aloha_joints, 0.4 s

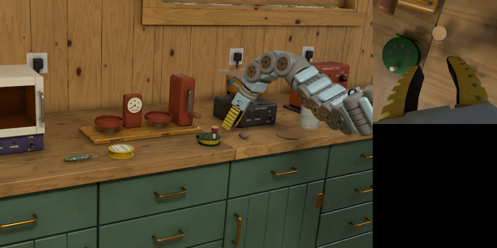R joints -34 18 27 13 44 -31 152, 835 67 55, 36 22 -91, 53 -85 0, 45. Torso joints 337. Camera -519 1060 550, 82 -49 -29, -50 -86 6
[-0.586, 0.315, 0.469, 0.229, 0.774, -0.547, 2.648, 0.49, 0.337]

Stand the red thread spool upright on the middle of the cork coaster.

[-0.561, 0.384, 0.415, 0.167, 0.598, -0.521, 2.521, 0.48, 0.337]
